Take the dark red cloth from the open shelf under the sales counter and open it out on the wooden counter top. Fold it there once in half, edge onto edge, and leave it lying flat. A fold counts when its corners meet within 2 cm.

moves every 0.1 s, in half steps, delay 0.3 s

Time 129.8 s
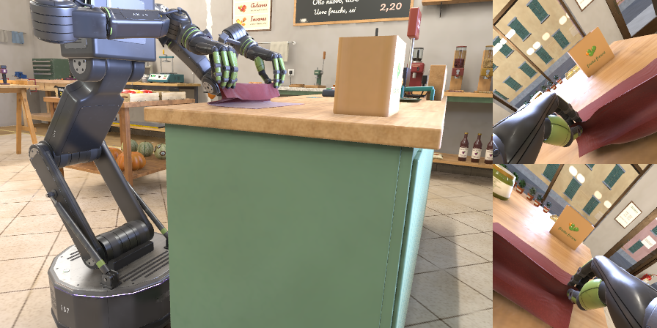C513 R490504486527595483581468451000t516540624i522554626m504552625r487547622l472549610e394470461 L523502537528595483419532549000t515460624i521446626m504447624r487452622l472450610e468501622

R511516495516500523500 L511518495514500525500
R508514496517500529500 L508512496517500529500
R507510497517498529500 L507510497518500527500
R503502500510498517500e520484507 L503504500510500517500
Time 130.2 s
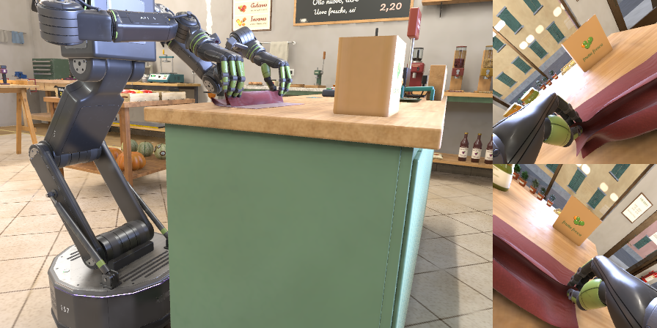C513 R493509484521597487583475449000t516540624i522554625m504552625r487547622l472549610e397470463 L526507536521597487417525551000t515460624i521446626m504447624r487452622l472450610e470499618

R499498502504500505500
hold
hold
hold
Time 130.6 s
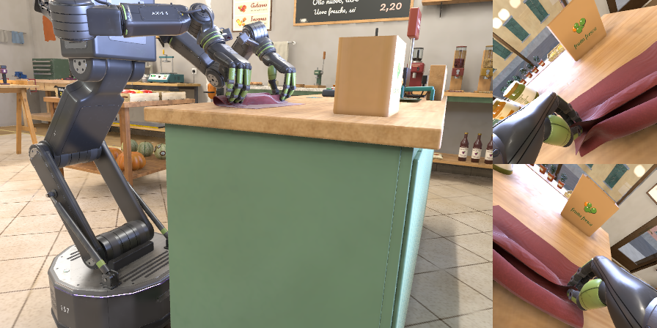C513 R495512484501600499585499448000t516540624i522554625m504552625r487547622l472549610e402468465 L527510535501600499415501552000t515461624i521446626m504447624r487452622l472450610e474494611

L500498500
R500500500
hold
hold
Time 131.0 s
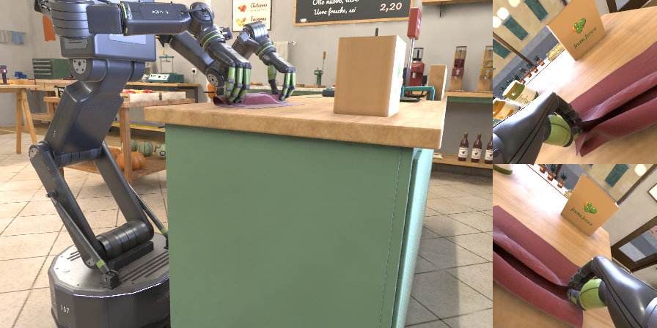C513 R494512484501600500585499447000t516540624i522554625m504552625r487547622l472549610e403467465 L527510535501600499415501552000t515461624i521446626m504447624r487452622l472450610e474494611

hold
R489474505 L491472506
R483448507 L486446510
R479434510 L480434511
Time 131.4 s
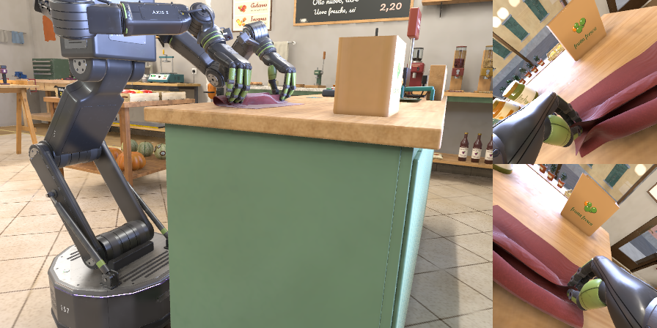C513 R495512484501600500585499447000t516540624i522554625m504552625r487547622l472549610e403467465 L527510535501600499415501552000t515461624i521446626m504447624r487452622l472450610e474494611

R478436514 L478436511
R475440514499500502500 L476440513
R470442515 L474440516
R466448518 L469446517
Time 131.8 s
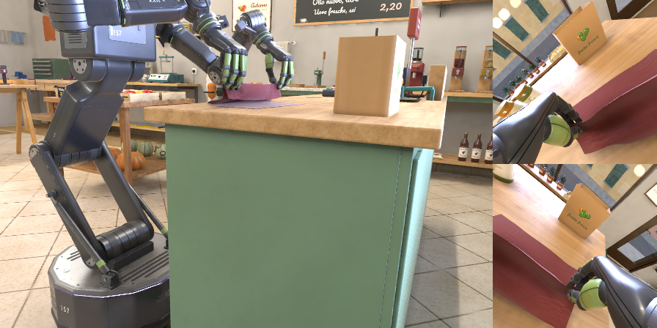C513 R491502485502600500585498447000t516540624i522554625m504552625r487547622l472549610e402464463 L524500537501600499415502552000t515461624i521446626m504447624r487452622l472450610e475492611

R463454521e491476489 L465454519e510486502
R460478523 L458478522e504500512
R458500522 L456500525
R461520521 L460518523
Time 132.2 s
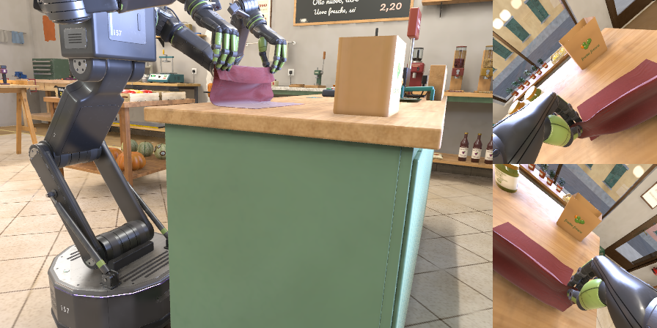C513 R485491489501600499585499447000t516540624i522554625m504552625r487547622l472549610e401459461 L518488540502600499415502552000t515461624i521446626m504447624r487452622l472450610e478488611

R466528518 L467526519
R472532515 L474534513
R479532512 L478532511
R487520508 L487520508
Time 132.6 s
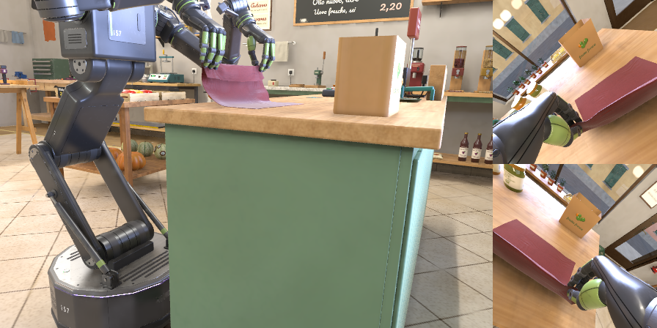C513 R477492493501600500585499447000t516540624i522554625m504552625r487547622l472549610e397459459 L510489545502600499415502552000t515461624i521446626m504447624r487452622l472450610e477491614

L495506504
hold
hold
hold
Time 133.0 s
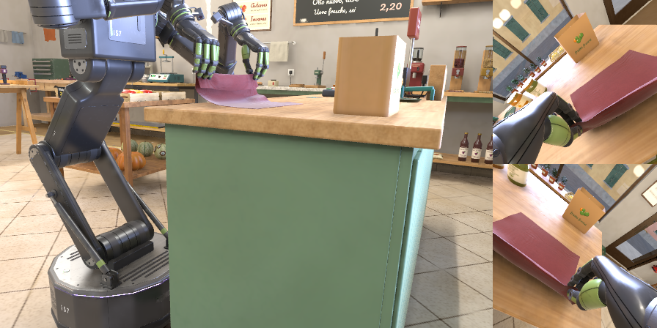C513 R473497495501600500585499447000t516540624i522554625m504552625r487547622l472549610e395463459 L506495546501600499415502552000t515461624i521446626m504447624r487452622l472450610e474496618

hold
R499496502
hold
hold
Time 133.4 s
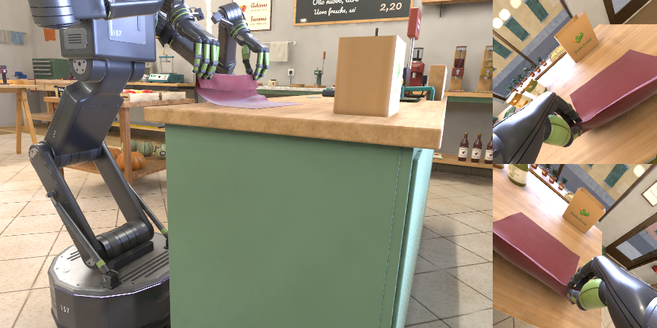C513 R474497495501600500585499447000t516540624i522554625m504552625r487547622l472549610e395463459 L506495546501600499415501552000t515461624i521446626m504447624r487452622l472450610e473496618

hold
R516502491502500504500 L516504491504500505500
R534508482504500508500 L531510483506500509500
R543512477506500509500 L539514479504500508500
R539516479 L538516478504500505500
R534518482502500501500 L533518481
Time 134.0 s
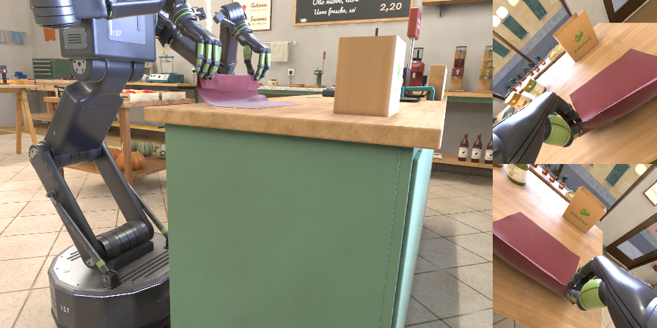C513 R476498494499600501585501447000t516540624i522554625m504552625r487547622l472549610e395462459 L508496545499600501415498552000t515461624i521446626m504447624r487452622l472450610e474495617

R529520486 L528518485498500499500
R522522489498500496500 L521524490496500495500
R516526491496500492500e500508503 L515528493496500492500
R507528497496500492500 L507528497496500492500
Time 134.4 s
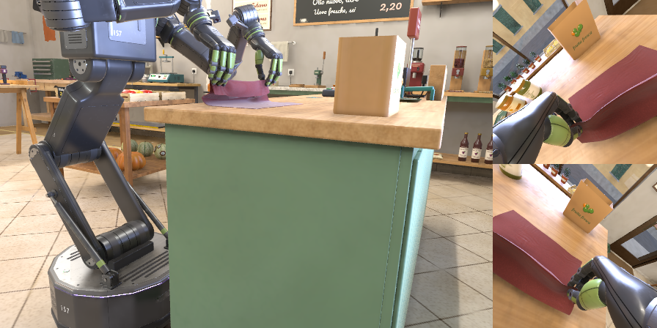C513 R484502489495600503585506447000t516540624i522554625m504552625r487547622l472549610e399463462 L516500540495600504415494552000t515461624i521446626m504447624r487452622l472450610e476492613

R500526500496500495500 L500524500496500495500
R495526504498500496500 L495524504498500496500
R495522504498500496500 L494522505498500496500
R496514502 L495516504
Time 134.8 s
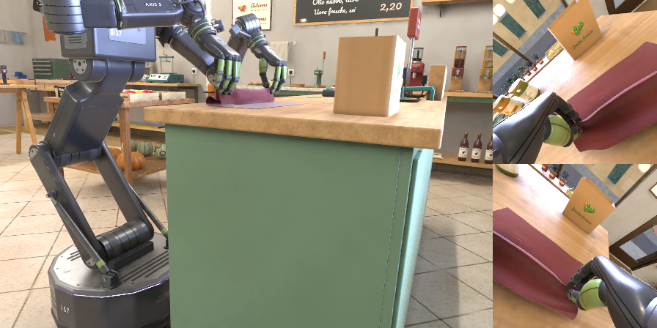C513 R487508487499600501585501448000t516540624i522554625m504552625r487547622l472549610e400465462 L520506539499600501415499552000t515461624i521446626m504447624r487452622l472450610e474494614

hold
hold
hold
R498478499498500496500 L502478501498500496500
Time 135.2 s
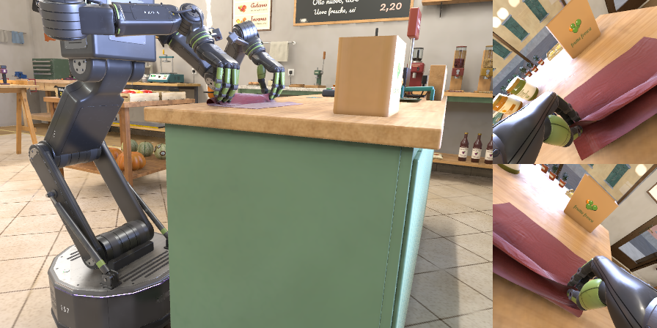C513 R487512488501600499585499448000t516540624i522554625m504552625r487547622l472549610e399468463 L519510539501600499415501552000t515461624i521446626m504447624r487452622l472450610e472497616

R500460500496500492500 L503460500496500495500
R504454498494500491500 L507454497494500491500
R508462496494500491500 L508460496492500490500
R508476496496500492500 L508476496494500491500
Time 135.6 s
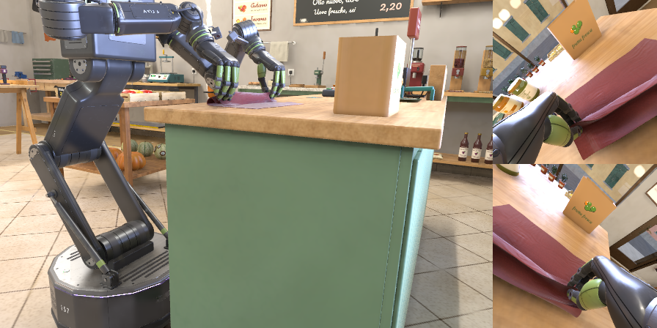C513 R487509487503600498585497448000t516540624i522554625m504552625r487547622l472549610e398468462 L519507539503600499415503552000t515461624i521446626m504447624r487452622l472450610e472497616

R506494499496500495500 L504494498
R500512500 L499512502
R496524502502500501500 L495524504502500501500
R495526504504502505500 L495526504504500505500
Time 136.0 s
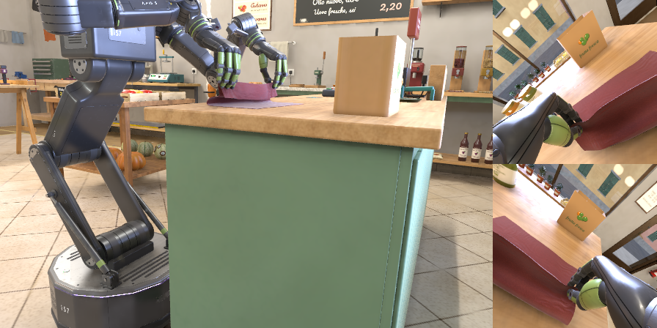C513 R489503486508600495585490448000t516540624i522554625m504552625r487547622l472549610e398465462 L521501538509599495415510552000t515461624i521446626m504447624r487452622l472450610e473495616

R495524504506500509500 L496524502504500508500
R498522503506500509500 L497522500506500509500
R500520500506500509500 L497522500506500509500
R499512502 L499512502
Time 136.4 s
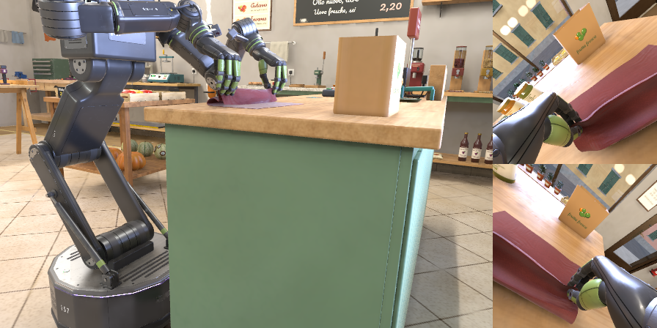C513 R489508487506600496585493447000t516540624i522554625m504552625r487547622l472549610e398467462 L521506538507600496415507552000t515461624i521446626m504447624r487452622l472450610e472497616

hold
hold
hold
hold
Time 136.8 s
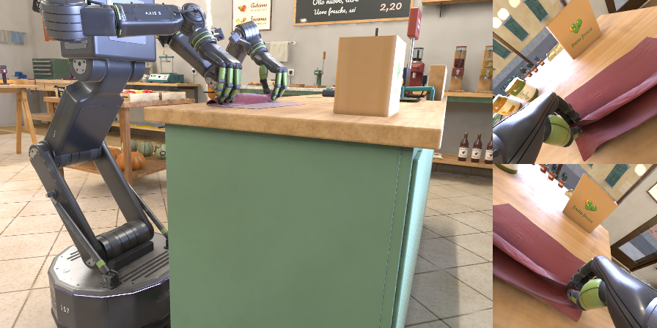C513 R488512487501600500585499447000t516540624i522554625m504552625r487547622l472549610e399469463 L521510538502600499415502552000t515461624i521446626m504447624r487452622l472450610e472497615

hold
R484468509498498499500e497478490 L481468509500498500500
R470438515498496499500e491468484 L465436519500496500500
R463422518498496499500 L455420522498494499500
R462422520498496499500 L454422524498494499500
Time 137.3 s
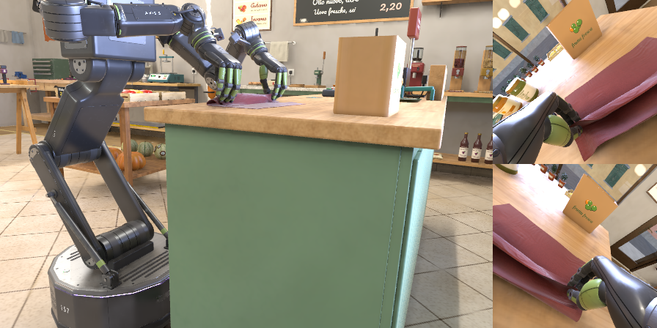C513 R488512487501600499585499447000t516540624i522554625m504552625r487547622l472549610e399469463 L521510538502600499415502552000t515461624i521446626m504447624r487452622l472450610e472497615

R462424520498496499500 L454422524500496497500
R461424521498496499500 L454422524500498497500
R454424524498498499500 L451422524498498499500e522466493
R449426528498498499500 L446420525498500499500e549430524
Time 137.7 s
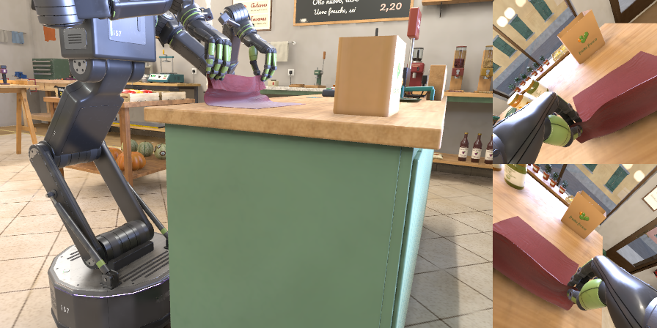C513 R481495491503600498587497450000t516540624i522554625m504552625r487547622l472549610e397462460 L511494543503600498413503549000t515461624i521446626m504447624r487452622l472450610e474495615

R445424530498498496500 L443420529498500499500e569390555
R444426532 L445424533498500499500e564372562
R444424532e499442494 L445424533e548368553
R445426530499500502500e493416495 L447422531e533372540
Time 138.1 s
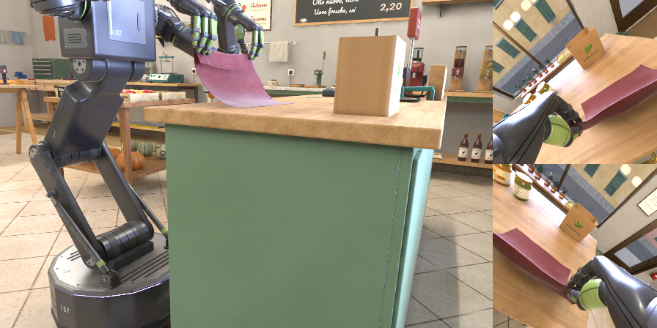C513 R471480496505600498587495452000t516540624i522554625m504552625r487547622l472549610e395455458 L501477548505600497413506548000t515461624i521446626m504447624r487452622l472450610e480486616

R447424527e485400497 L449420528500500503500e522378528
R451430524500500503500e479402502 L451426524501500506500e510392521
R458462522502500504500e478428504 L457458523e502424521
R467500519 L465498519e497460525
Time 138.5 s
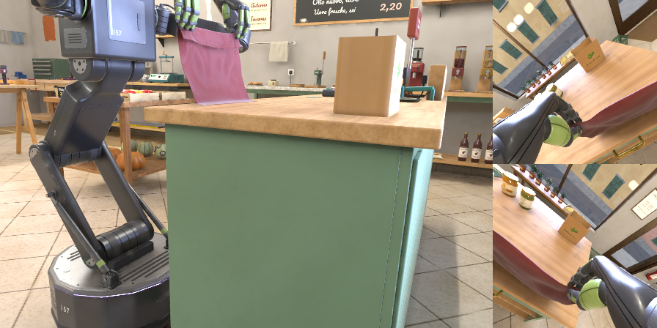C513 R460464503506600497587493452000t516540624i522554625m504552625r487547622l472549610e394443456 L490462555507600497412507548000t515461624i521446626m504447624r487452622l472450610e491459627

R482546512 L479546510e496486537
R492578504500500500500 L492578504500500500500e493492544
R497594500 L498594503e493500544
R499594502500500497500 L499596502498500499500e495518531
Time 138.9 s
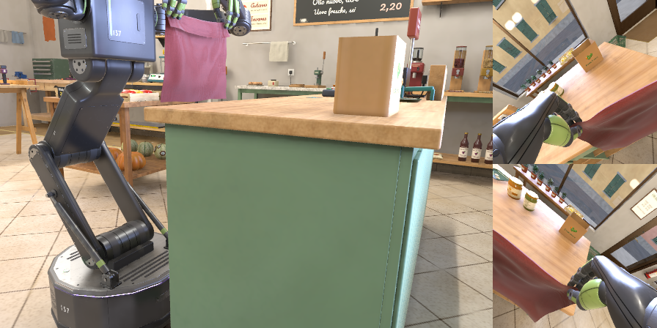C513 R452459507505600498587495452000t516540624i522554625m504552625r487547622l472549610e390429456 L481457559505600497412506548000t515461624i521446626m504447624r487452622l472450610e492443632

R506590499 L501592498
R515584493500500497500 L512586494500502497500
R534570482 L534570482
R554554472 L554554472498500499500
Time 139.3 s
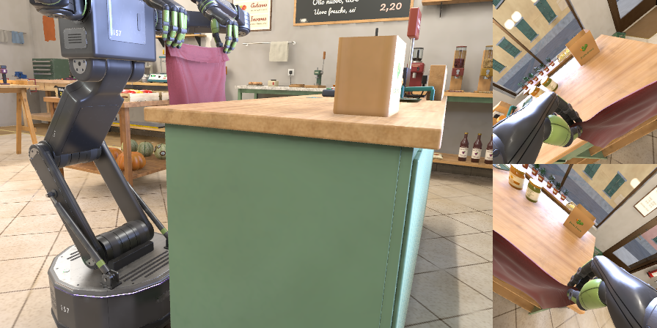C513 R452479507505600497587494452000t516540624i522554625m504552625r487547622l472549610e389438454 L481477559505600497412506547000t515461624i521446626m504447624r487452622l472450610e490443640

R567540464 L566542465
R567532464 L566536465
R546536476498500496500 L546540473498500496500
R521546490497500493500 L519546487497500493500
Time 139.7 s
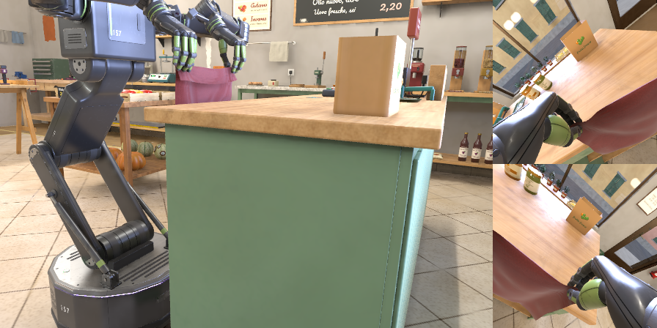C513 R461494502506600497587494452000t516540624i522554625m504552625r487547622l472549610e389448454 L490491555506600497412507548000t515461624i521446626m504447624r487452622l472450610e490453641

R492546504 L490546503
R472544515498502496500 L471542517498500496500
R463540521 L462540522
R465534519500500497500 L463534521498500499500
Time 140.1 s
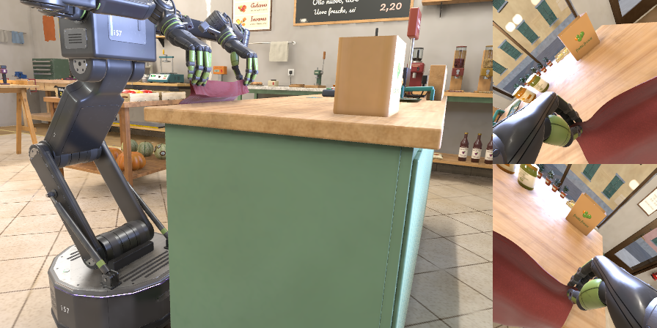C513 R469503497508600496587491452000t516540624i522554625m504552625r487547622l472549610e391454455 L498501550508600496413509548000t515461624i521446626m504447624r487452622l472450610e490458639

R478520511 L476520513
hold
hold
L500500500
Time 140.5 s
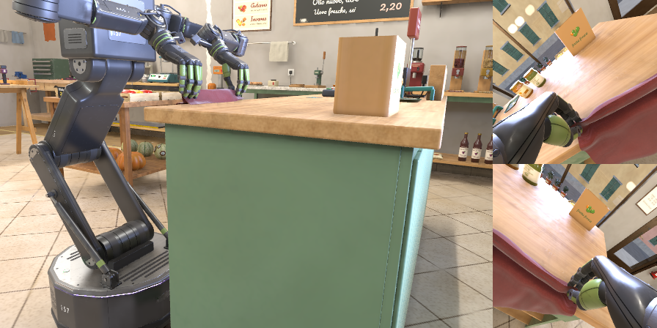C513 R462511501510599495587489452000t516540624i522554625m504552625r487547622l472549610e389460456 L491509554509599495413511548000t515460624i521446626m504447624r487452622l472450610e488464642

hold
hold
hold
hold
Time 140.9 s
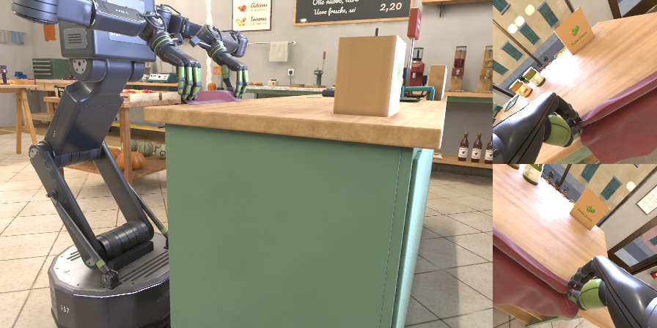C513 R462512501510599495587489452000t516540624i522554625m504552625r487547622l472549610e388460455 L491510554509599495413511548000t515460624i521446626m504447624r487452622l472450610e488464643

hold
hold
hold
hold
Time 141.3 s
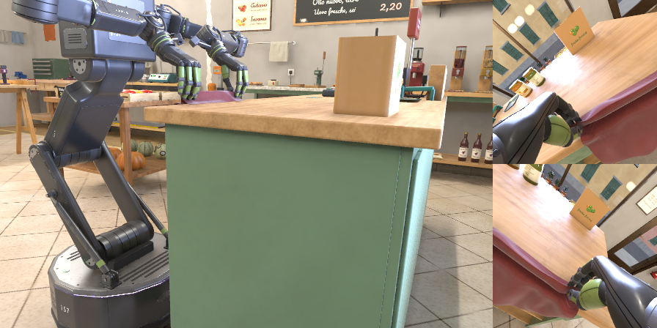C513 R462512501510599495587489452000t516540624i522554625m504552625r487547622l472549610e388460455 L491510554509599495413511548000t515460624i521446626m504447624r487452622l472450610e488464643

hold
hold
hold
hold
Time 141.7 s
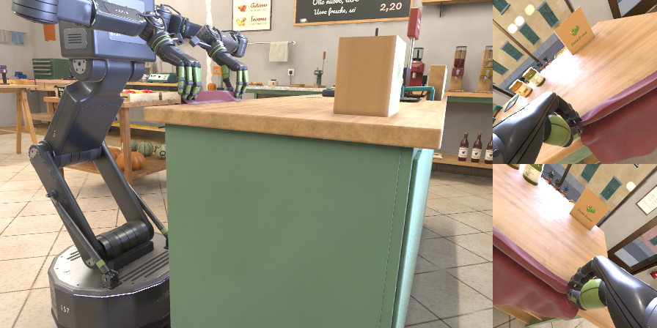C513 R462512501510599495587489452000t516540624i522554625m504552625r487547622l472549610e388460455 L491510554509599495413511548000t515460624i521446626m504447624r487452622l472450610e488464643

R524498487502500501500 L524498487
R548498473500500503500e517488504 L550498474502500501500
R562498468500500503500e523486506 L563498466502500504500
R563500466502500504500e521494508 L563498466
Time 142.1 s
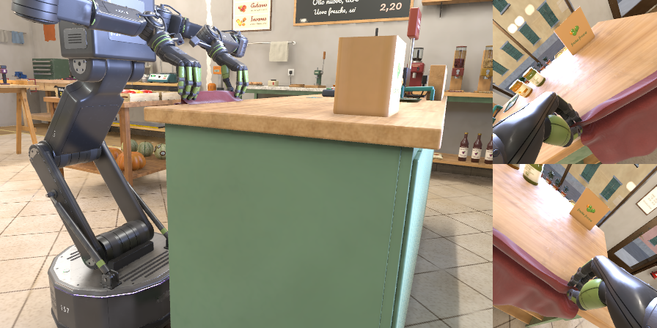C513 R462512501509599495587489452000t516540624i522554625m504552625r487547622l472549610e388460455 L492510554509599495413511548000t515460624i521446626m504447624r487452622l472450610e488464643

R562498468e523494509 L560498466500500503500
R553496469502500501500 L553498469
R531496483 L533496481
R511496495
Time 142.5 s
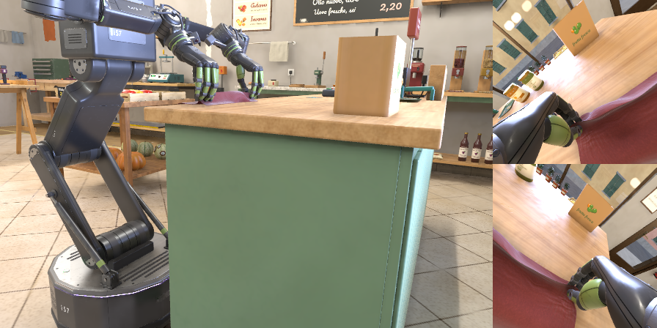C513 R476512494506600496587493452000t516540624i522554625m504552625r487547622l472549610e392458457 L505510547507600496413508548000t515460624i521446626m504447624r487452622l472450610e489463638

hold
L498498503
hold
hold
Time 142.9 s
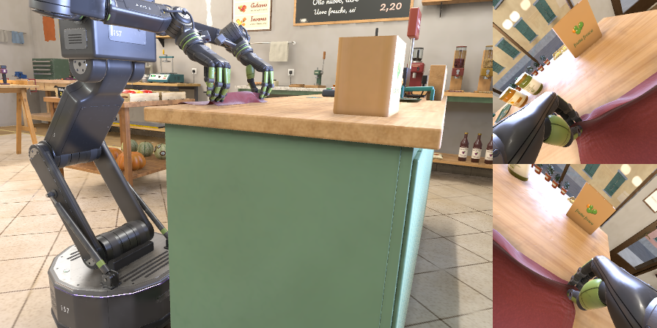C513 R482512491506600497587493452000t516540624i522554625m504552625r487547622l472549610e395458458 L511509543506600496413507548000t515460624i521446626m504447624r487452622l472450610e490463634

R498500499
hold
hold
R497498500
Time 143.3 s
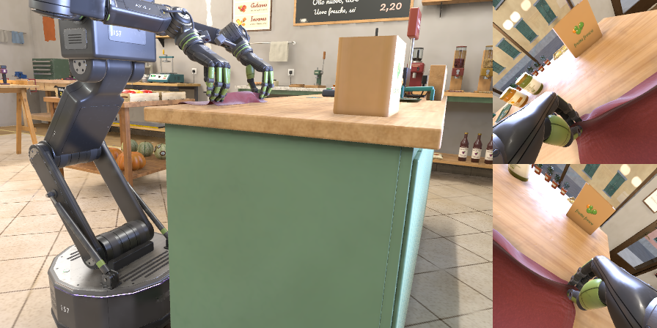C513 R482512491506600497587493452000t516540624i522554625m504552625r487547622l472549610e395458458 L511510543506600496413507548000t515460624i521446626m504447624r487452622l472450610e489463635

hold
hold
R530498485 L531498483502500501500
R563498466502500501500 L564498464e507488456
R581498457502500504500 L580498456500500503500
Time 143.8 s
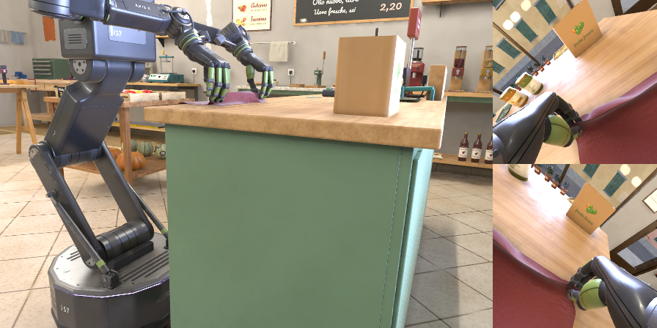C513 R482512490506600497587493452000t516540624i522554625m504552625r487547622l472549610e395458458 L511510543506600496413507548000t515460624i521446626m504447624r487452622l472450610e489463635

R581498457 L579500457500500503500
R576498461502500501500e549494532 L576498458502500501500
R572496463502500501500 L572496460502500501500
R566496465503500502500 L564498464502500504500
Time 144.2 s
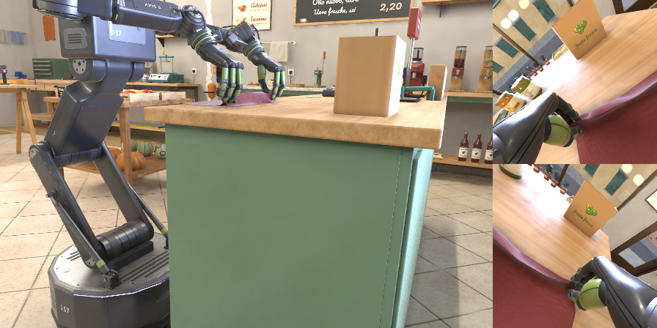C513 R493512484504600497587495452000t516540624i522554625m504552625r487547622l472549610e401457461 L522510537505600497412505548000t515460624i521446626m504447624r487452622l472450610e490461628

R552500471504500505500 L554502472502500504500
R529500483 L529500483500500503500
L508498496
hold
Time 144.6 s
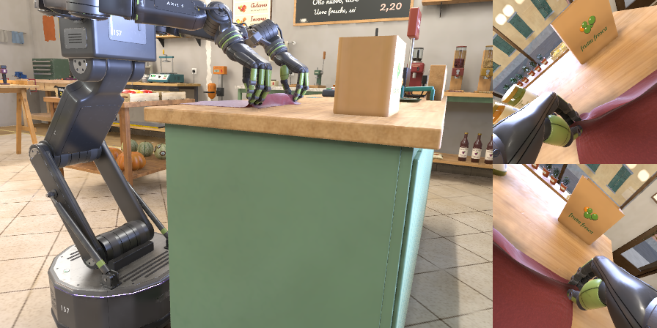C513 R507512477502600499588497452000t516540624i522554625m504552625r487547622l472549610e411456469 L536510529502600499412503548000t515460624i521446626m504447624r487452622l472450610e490460614

hold
hold
hold
hold
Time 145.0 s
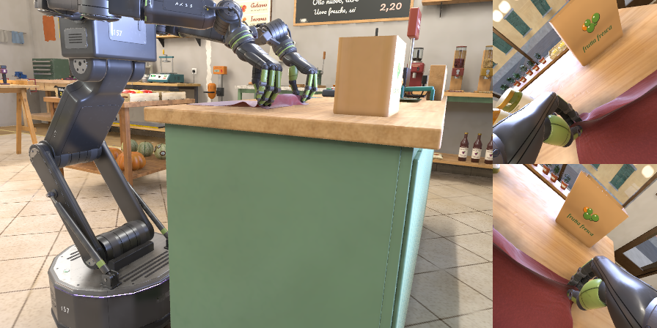C513 R512512473500600500588500452000t516540624i522554625m504552625r487547622l472549610e415456472 L542510526500600499412500548000t515460624i521446626m504447624r487452622l472450610e489460610

R499498502
hold
hold
hold
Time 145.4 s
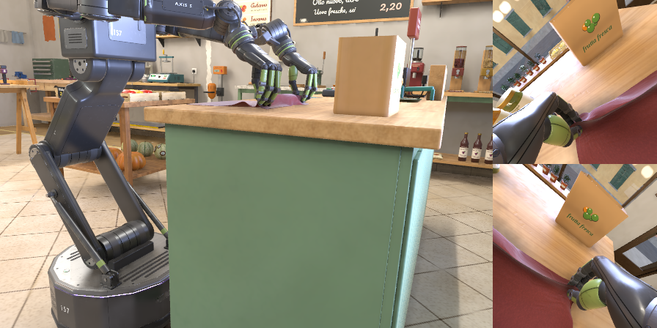C513 R512513473500600500587500452000t516540624i522554625m504552625r487547622l472549610e415457472 L542510526500600499412500548000t515460624i521446626m504447624r487452622l472450610e489460610

R497504500t500506498i499496499m500501500r500503500l499503501 L499506502t501493497i500504498m500499500r500497501l499497501
R499508502t499491500i499510501m500514502r499514502l497514502 L499512502t500508501i500490501m500486502r499488502l497486502
R500506500t499474501i499523501m500528501r499532502l497528502 Lt500525501i500475500m500473501r499470502l498472502
Rt500469500i499527500m500531500r500533501l501534499 L499504502t500531501i500470500m500471500r499467500l500471500
R502502497t500476500i500525499m500526499r501522499 L503506500t500530499i500471499m501475499r501477499l501479499
R505504496i500522497m501517498r501508498l503512498 L504506498502500501500t500523498i500480498m501484499r502491498l502489498
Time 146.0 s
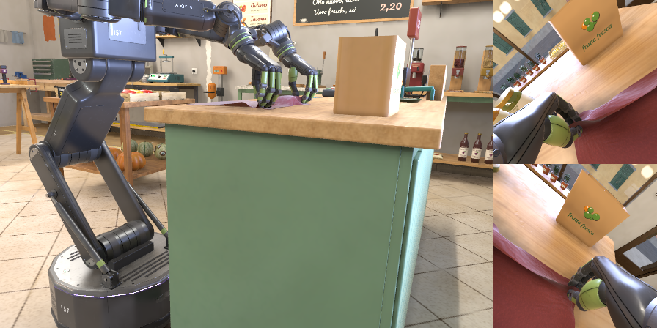C513 R512514474500600500588500452005t515537624i521556626m504558625r487555623l470556611e415457472 L542511526500600499412501548004t515462624i521444625m504441625r487445623l470442611e489460610

R505502496i500517498m501511499r500505498l502505499 L504506498t500517498i499486498m501489499r501495498l502493498
Ri500512498r500504499 L503504500r500497499
R502500497i500500501m500503500 L503504500t500502500i500499500m500496500r500501500l501501499
R504500498i500493501m500500501 L503502500t501483501i500514501m499503501
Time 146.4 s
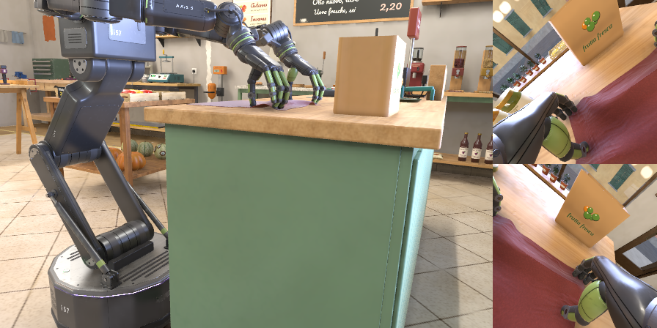C513 R513514473501600500587499452063t515509624i521587624m504588624r487582623l472586610e416457473 L543511526500600499412500548066t515494624i521413625m504413624r488417622l471416611e489460609

R504500498t500506500i500492502r500499500l500498500 L503502500t501467498i500522501m499508501
R504500498t501513499i500492501m500497501 L506502499t502459494i500525499m500511500
R504500498t501520498i500490501m500495501 L506504499i500519498m500511499r500505500l500504500
R504502498t501517498i500491500m500495501r500498500l500499499 L503504500t501487497i500514498m500511499r500512500l500511500
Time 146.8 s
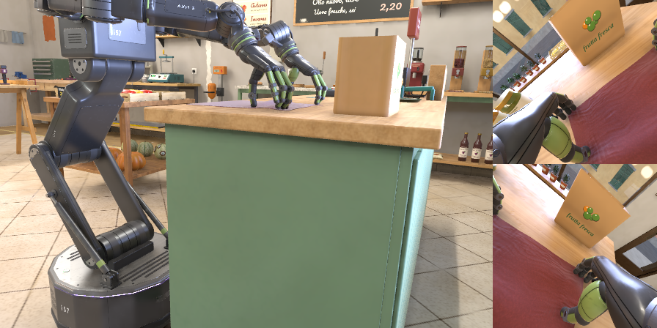C513 R514514472500600500587499452067t515508624i521590625m504591624r487586622l473588610e416457474 L544511525500600500412500548065t515493624i521413625m504413624r488417622l473416609e489460607

R502502497t500508499m500495500r500495500l500496500 L501502498t499503502i500507500m500509501r500514500l500514500
R501502498t499483502i500503500m500500501r500502500l500502500 L501502498t499509504i500502501r500512499l500512500
R501502498i500506500r500503500 L501502498t499509503i500500501m500503501r500508499l500508500
R501502498i500508500m499503501l500504500 L501502498t499507502m500502501r500506500l500506500
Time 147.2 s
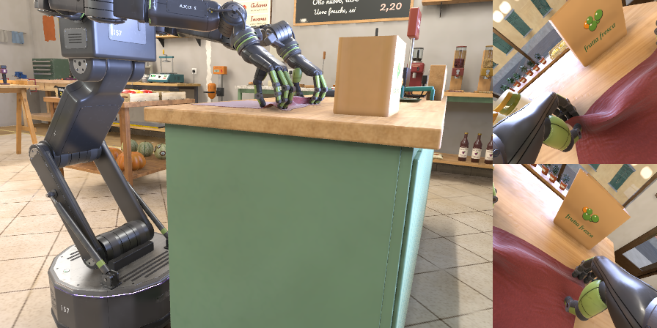C513 R516514471501600499587499452041t516527623i521581626m504585625r487584622l473585609e417457474 L546512525500600499412501548012t517459619i520435623m504427623r488425622l472423609e488460606

R502502497t500492500 L503502500t499505502
R502502497i500501500 L503502500t500504501i500498501
R502502497t500496499i500498500m500504501 L503502500t500503501r500502500l500502500
R504502498m500505501 L504504498m500500501r500502500
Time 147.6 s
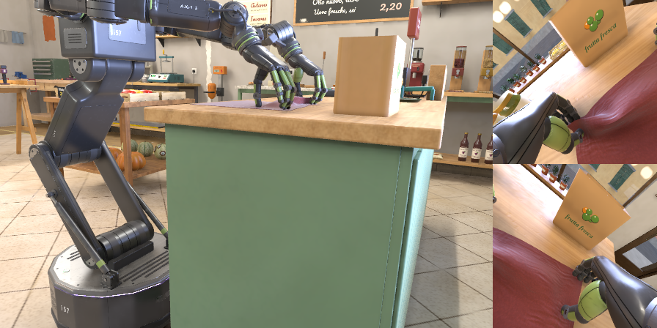C513 R517514471501600499588499452060t515510625i521586626m504583625r487586622l473588609e418457475 L547511524500600499412501548018t516468623i520438624m504433624r488436622l472434609e488460604

L503504500t500502501
R500502500t500501500m500505501 Ll500501500
Rm500505501 Lr500501500
Li501499501l500501500
